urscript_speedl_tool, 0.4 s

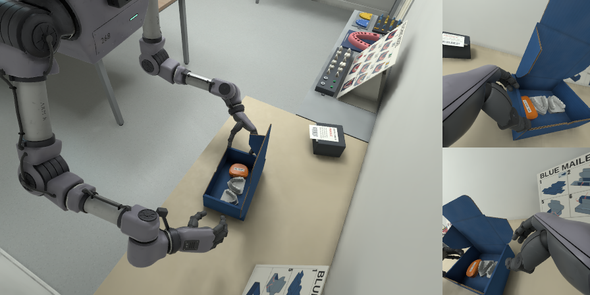R -3 782 347, 34 53 77, 92 -3 -39, 42, tips 15 18 125, 23 74 126, 5 76 125, -13 75 122, -34 77 109. L 101 857 668, -27 61 -74, -95 -6 30, 72, tips 15 -2 124, 24 -87 126, 5 -90 125, -15 -90 122, -37 -90 109. Base. Camera 944, 2 79 61, 100 -3 0

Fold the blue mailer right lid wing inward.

speedl(in_tool([-0.007, 0.080, -0.051, 0.01, 0.21, -0.14]), a=5) # right
rq_move(172) # right
set_thumb([0.000, 0.011, 0.000]) # right
set_index([-0.003, -0.008, 0.000]) # right
set_middle([0.000, -0.005, 0.000]) # right
set_ring([0.000, -0.004, 0.000]) # right
set_little([0.004, -0.014, 0.000]) # right
speedl(in_tool([-0.005, -0.002, 0.003, 0.00, 0.00, 0.00]), a=5) # left
rq_move(62) # left
set_thumb([0.000, -0.003, -0.001]) # left
set_index([0.003, -0.010, -0.003]) # left
set_middle([0.000, 0.000, 0.000]) # left
set_ring([0.000, 0.000, 0.000]) # left
set_little([0.000, 0.000, 0.000]) # left
set_base([0.000, 0.000, 0.000])
